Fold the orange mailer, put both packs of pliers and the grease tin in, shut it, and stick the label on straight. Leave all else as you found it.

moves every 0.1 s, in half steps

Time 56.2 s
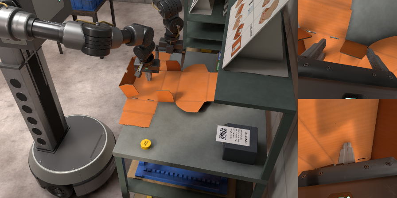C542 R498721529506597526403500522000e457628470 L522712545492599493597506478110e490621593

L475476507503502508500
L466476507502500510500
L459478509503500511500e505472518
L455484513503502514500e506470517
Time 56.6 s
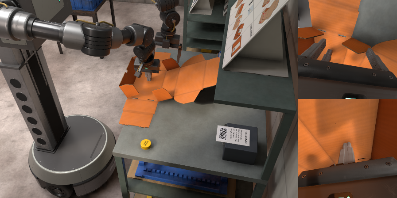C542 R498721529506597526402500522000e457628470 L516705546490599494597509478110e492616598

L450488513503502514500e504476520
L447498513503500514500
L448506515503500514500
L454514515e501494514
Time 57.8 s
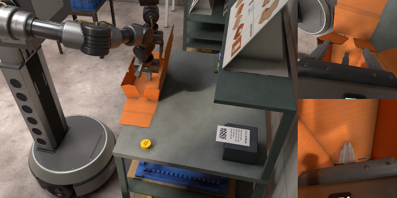C542 R498721529506597525402501522000e457628470 L500703550494600495597504478082e493610608

L511528500500500497487
L511530500
L508528500500502500489
L508530500
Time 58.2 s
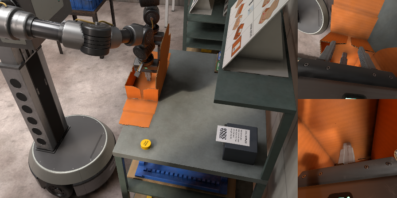C542 R498721529506597525402501522000e457628470 L501704549497600494597502478057e493611608

L508526497500500500506
L505528491
L499532486500500503507
L495534479
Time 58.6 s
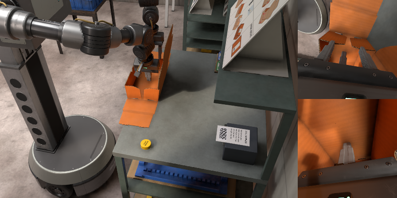C542 R498721529507597525403501522000e457628470 L501703548499600493598500478067e493611607

L494538480502502507503
L494538486
L497538494
L499536499
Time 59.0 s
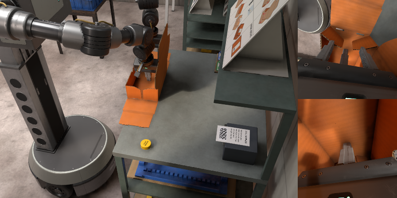C542 R498721529507596526403501522000e457628470 L500704544497600494597502478069e492612603

L500534503
hold
hold
hold
L502534504501500501503
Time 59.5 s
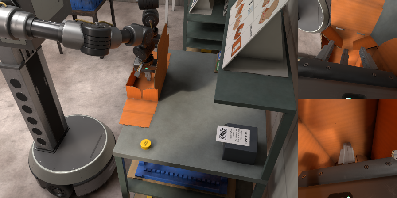C542 R498721529507596526403501522000e457628470 L500704544496600494597502478069e492612603

R501532499 L503532503
R501530499
R501518499
R500504497 L504532504
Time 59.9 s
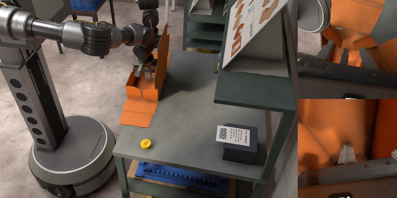C542 R498721529506597525403501522000e457628470 L500704544496600494597502478071e492612603

R495480490499494501500
R491450481499488499500
R483426468500480494500 L502532507
R474422460500474492500
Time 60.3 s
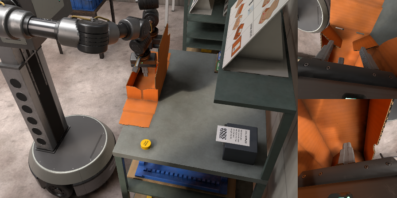C542 R494709525507597525401504511000e456621463 L500704544497600493597502477071e492612603

R470432450498468485500e476436426
R469450445498462476500
R466468436497456470500
R462484429497452465500
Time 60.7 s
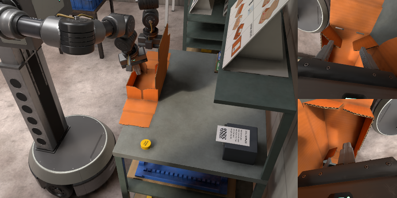C542 R486698512518595527404523482000e449610446 L500704544497600493597501477071e492612603

R459496427497448459500
R460502428497448456500 L502532507503500503500
R463510431497450453500
R466516436494450454500e398540401
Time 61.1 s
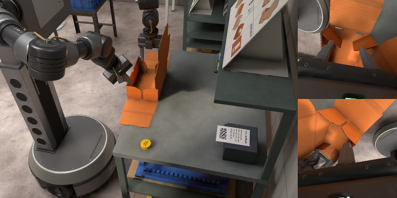C542 R476698497538586535431551449000e431614422 L500704544497600493597501477071e492612603

R468528446491452454500
R473536456489454449500
R477546460488458448500
R479552464487460447500
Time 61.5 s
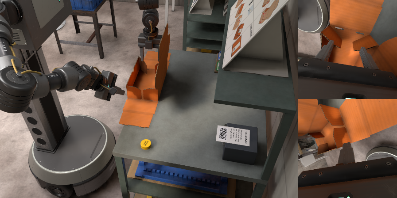C542 R469706487555572543474563427000e408628406 L500704544497600493597501477072e492612603

R479556464484460444500
R479556464484460444500e411560481
R483556465484462444500e437552494
R486558471485464448500
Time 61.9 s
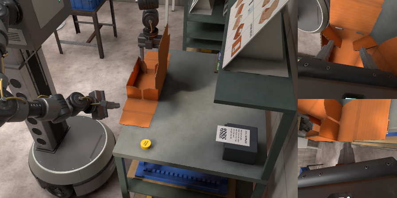C542 R464717479567553552521554419000e390641402 L500704544497600493597501477072e492612603

R498562485490472461500
R514564497495482476500
R530552506498492490500
R538538506
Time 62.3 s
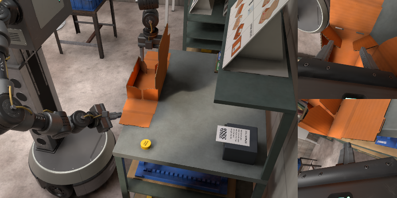C542 R467728478568544559538547420000e390651406 L500704544497600493597501477071e492612603

R537524504
R531512502
hold
R508502500
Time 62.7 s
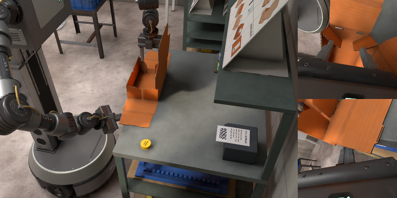C542 R472730478568545558538547420000e394653408 L500704544497600493597501477072e492612603

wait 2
R504504501
hold
R504502504
R504502504
hold
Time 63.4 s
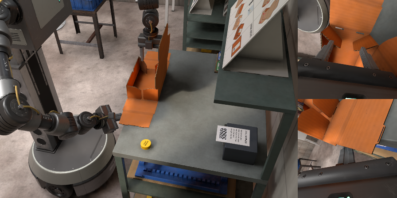C542 R472730479568545558538547420000e395653408 L500704544497600493597501477072e492612603

hold
hold
R504496501
R504486501 L500532508503500503503
R503476500
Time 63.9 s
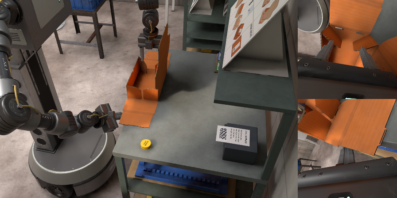C542 R472728479568545558538547420000e394652408 L500704543497600493597501477073e492612603

R503470500
R504464501500500503500 L500532508502498504500
R506460505502500507510e502466489
R509456505502500513500
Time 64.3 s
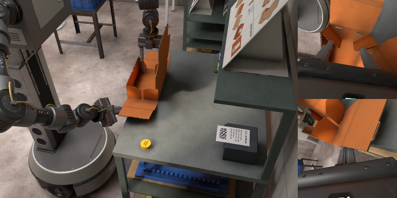C542 R472720479566547558536548420007e393647405 L500704543497600493597502477074e492612604

R513452504502500515527
R524452498504500517500
R535454492505500518523
R546454485505500521500
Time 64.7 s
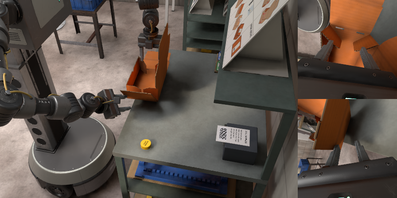C542 R476709478560553560530555422047e395637403 L500704544497600493597502477074e492612604

R555454488507500522522 L500532508503500503500
R559456498507500522500
R560458509505500521505
R557462520502500518500e559462522
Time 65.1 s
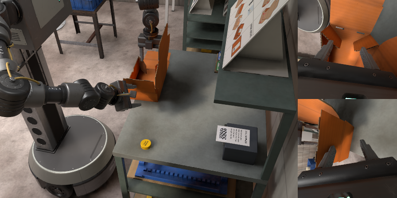C542 R487699478551559562521562424066e404629405 L500704543496600493597502477074e492612603

R554468533501500514500
R544482546499500510500
R535498554497502506500
R526514551496502499500
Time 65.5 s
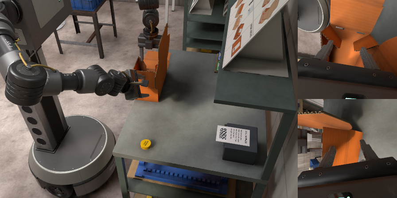C542 R495696488548562561517562424066e416625411 L500704543496600493597502477074e492612603

R522526547494504495500
R519532542487506493497
R516534539481510494493
R513528531473516497500
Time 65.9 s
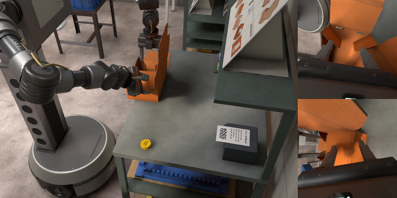C542 R498702496555566552515553417059e423629416 L500704543496600493597502477074e492612603

R509522522465522500495e556482543
R505516513460526502500e567464557
R503514508459526503497e575462572
R504514504461526507500e579464589
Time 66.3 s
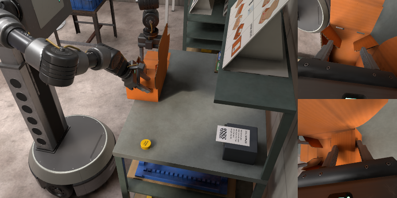C542 R498704498561577520498527404052e436623427 L500704543496600493597502477074e492612603

R506516503465524511500
R508520500468522514500
R510524498471520514500
R508528497479516514500
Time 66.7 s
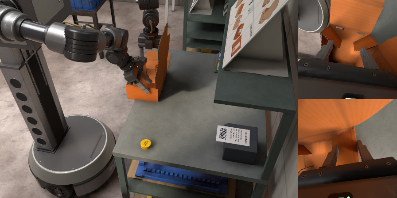C542 R499708498556583494482505402052e450618448 L500704543496600493597502477074e492612603

R504532496489510515496
R501536496495506514500
R501534496499502513496
R503530494499500510500
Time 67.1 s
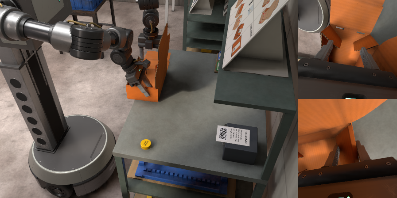C542 R498713497548587489478500402044e453621454 L500704543496600493597502477074e492612603

R503526494502500507490
R502518491502500504486
R502510491500500503490
R501506490500500503490
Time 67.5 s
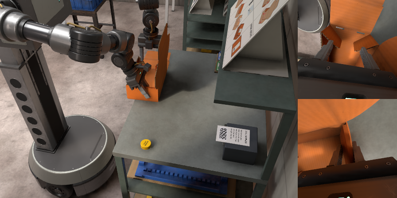C542 R498715496546588490478500403026e452622452 L500704544496600493597502477074e492612603

R502502489500500503490
R501502487499500501490
R501502487496500502490
R502502489496500502491
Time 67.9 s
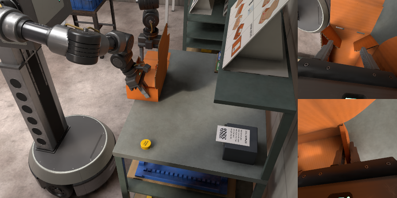C542 R497715494546588491478501402012e451622449 L500704544496600493597502477074e492612603

R502502491496500502493
R503502494496500502495
R504502496499500501495
hold
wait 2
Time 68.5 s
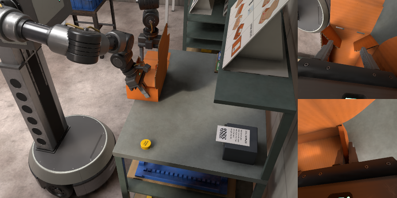C542 R497715493546588490478500402008e451621450 L500704544496600493597502477074e492612603

R504504496499500501509 L502526507
L502518507
L502508507
R504506496500500500509 L500498508501500501497
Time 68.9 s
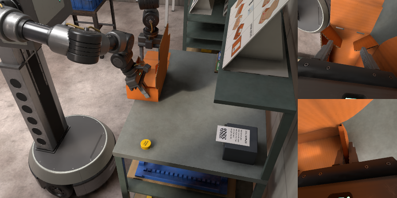C542 R497715493546588490478500402009e451621450 L500704544496600494597502477075e492612604

R504508496 L498490514499506499500
R501512496500502500509 L494484521491514495500e503480544
R500518497 L486482539482530487497
R500520500 L480484557474546478500
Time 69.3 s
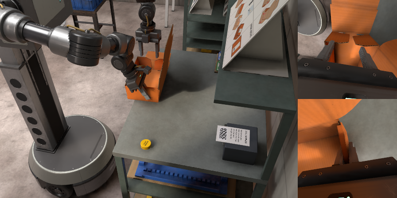C542 R498717493546588490478501403010e451623449 L498700550502599485592492462068e493608614

R500518503 L477490563472554471497
R501522501 L478498559472554469500
R500524500499500499500 L479506549475552466497
R501528499 L482514540479552461500
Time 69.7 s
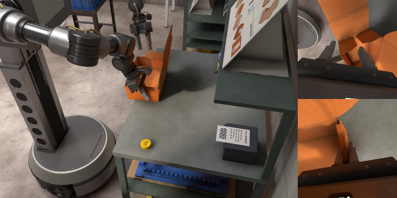C542 R497718493543590491478501402010e450624449 L493700562516591462565462434062e490612642

L484520535483550457497
R503526497 L486526530484550455500
R504524498 L488528527484550455497e440568603
L488528527484550453500
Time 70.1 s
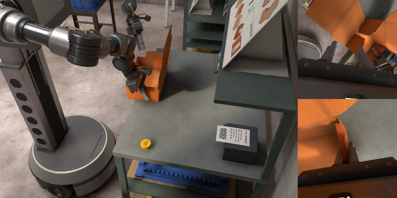C542 R497718493542590491478500402010e451624450 L489705569527579444520439424056e480625664

L490530526485548451497
L491534524488546448500
L492540520491544445497
L492544517493540442500
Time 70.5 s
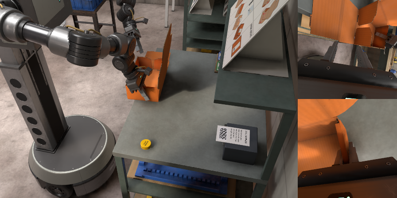C542 R497718493542590491478500402010e451624450 L486712574533562429470436430050e464639680

L494546516493538442497e457550520
L493548513494534445500e470546505
L499556504495528455497
L507560493497520470500
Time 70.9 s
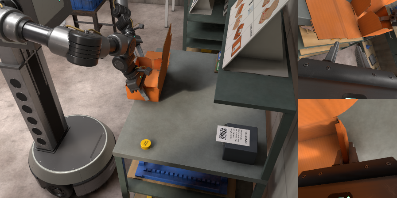C542 R497718493542590491478500402010e451624450 L485723577536547419434451443044e458649682

L522556482498510485497
L533550476
L541532476500500500497
L546514480
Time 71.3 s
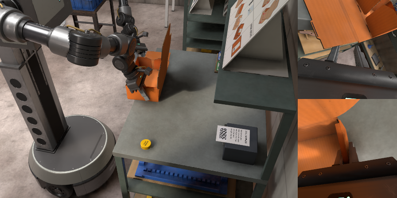C542 R497718493542590490478500402010e451624450 L492731573535545418430454445038e460657675

L535504489501498501497
L517502494
L506502497500500500497
hold
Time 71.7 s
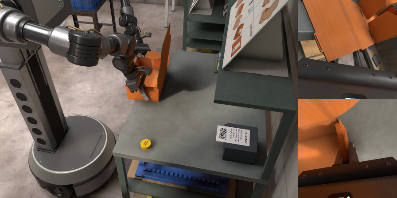C542 R497718493542590490478500402010e451624450 L495731571536545418431454445032e462657673

L503504500501500501497
hold
L504502498500500500497
hold
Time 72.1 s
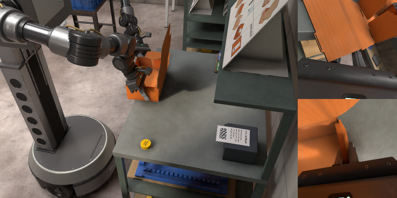C542 R497718493542590490478500402009e451624450 L495731572536545418431454445026e462657673

L503502500500500500497
hold
L501502499501500501497
L503502497
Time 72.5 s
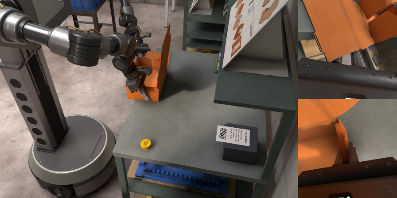C542 R497718493542590490478500402009e451624450 L494731572536545418431454444020e462657673

L504504498500500500497
L504504498
L504502498500500500497
hold
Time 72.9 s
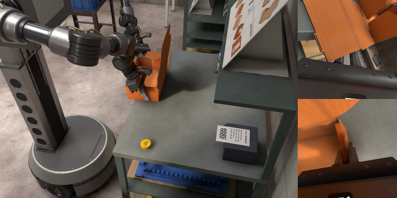C542 R497718493542590490478500402009e451624450 L495731572536545418431454445014e462657673

L501502499500500500497
hold
L504502498500500503497
L504502498
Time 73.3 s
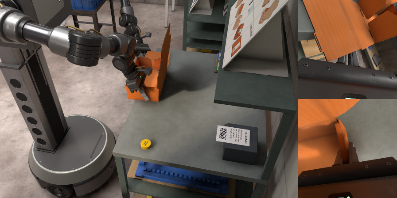C542 R497718493542590490478500402009e451624450 L495731572535545418431454445006e462657673

R506522497498500490490 L504502498500500500494
L501496499
L501486499
L501476499
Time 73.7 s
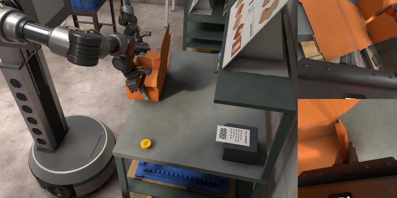C542 R497718493542590490478500402009e451624450 L494729572536545418431454445000e462656674

L501470499501498501500
L501464496500498503500
L500460494500500506510e509468511
L503456494502500510508
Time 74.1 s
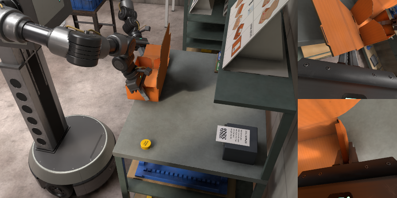C542 R497718493542590491478501403009e450624449 L494721571535546419432452444010e462651677

L507454493503500514520
L517452494504500517500
L527452495504500520533
L539452496505500521500
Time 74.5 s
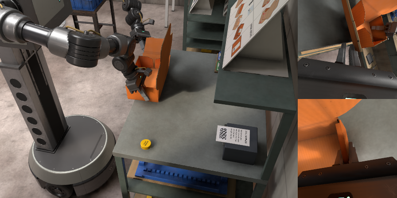C542 R497718493542590491475502403009e450624449 L496710570529553420439446442011e465642678

L548452492505500521540
R507522501494492492500 L556450484504500522540
L551456474504500522534
L546458458504500520500
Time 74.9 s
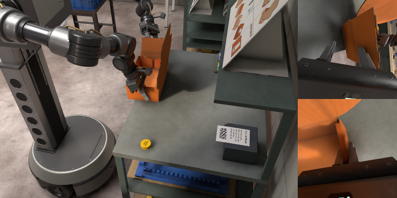C542 R497719493542590491477500403009e451624450 L506700566520559422448439441065e471632674

L536466449505500515500e542468452
L523480442505498510500e539478449
L513494439506498505500
L503510440506498500500
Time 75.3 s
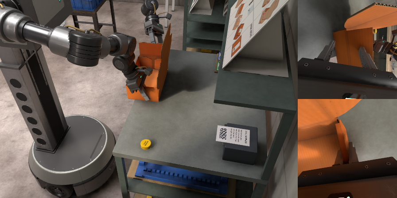C542 R497719493542590490477500403009e451624450 L510696554517563424452438438065e480628663

L499522448504496496500
L498530455505494491500
L500532459509492487495
L499530463521486484500
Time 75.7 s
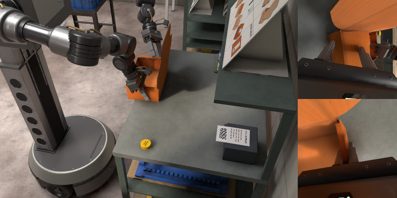C542 R497719493542590490477500403009e451624450 L509701545526565429451445432063e484632654

L497526470529480483490
L499518483536476484500
L498514493539474487496e534456387
L500514494539474490500
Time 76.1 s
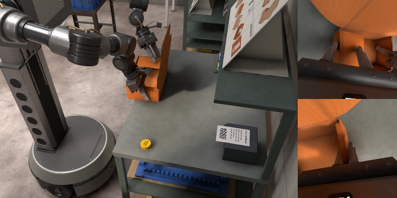C542 R497718493542590490478500403009e451624450 L508704543545577454460471413052e491627636

R506522497 L501516493538476491500
L505520494535476494500
L508522497531478499497
L506528500524484506500
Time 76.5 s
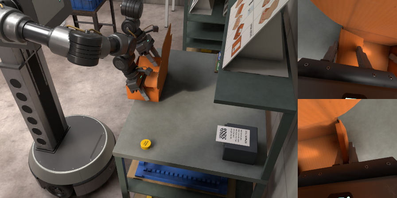C542 R497719493541591490477500403009e451624450 L509707543554582481474495403049e493621609

L503534500516490509500
L501538501510496512500
L502536504508498512495
L504530504505498510500
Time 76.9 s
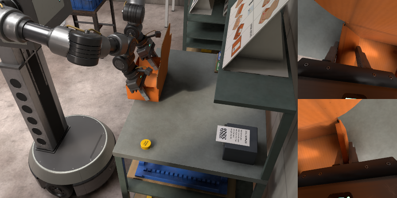C542 R497718493542590490477500403009e451624450 L509713544548587489478500402045e492623602

L503526503502498507488
L505518507502500504500
L503514503500500503490
L505508507501500501487
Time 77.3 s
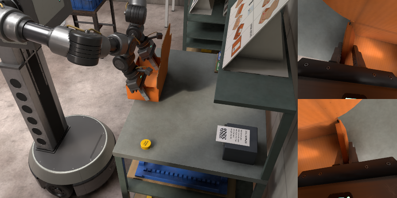C542 R497719493541590490477500403009e451624450 L509715546546588490478500402026e492625604

L505504507500500500490
L505502510503500500490
L506500511504500501490
L506502508504500501490
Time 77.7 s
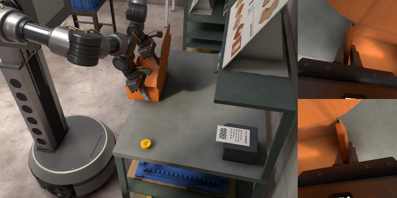C542 R497718493542590490478500403009e451624450 L509715548545588488478498402013e493625607

L506502505504500498492
L506502503504500498494
L506502500503500500495
hold
hold
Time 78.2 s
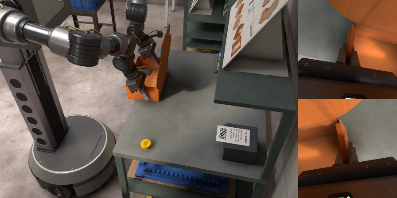C542 R497718493542590490478500403009e451624450 L510715548546588490478500402009e492624607

hold
L504504501500500500509
hold
hold
L506506500
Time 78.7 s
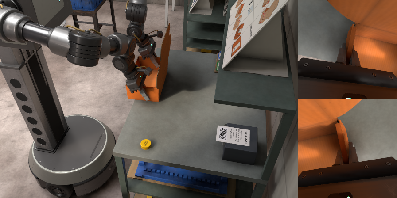C542 R497718493542590490478500403009e451624450 L509715548546588490478500402009e492624607

L506510500501500501509
L504514501
L504520501
L503524500500500500509
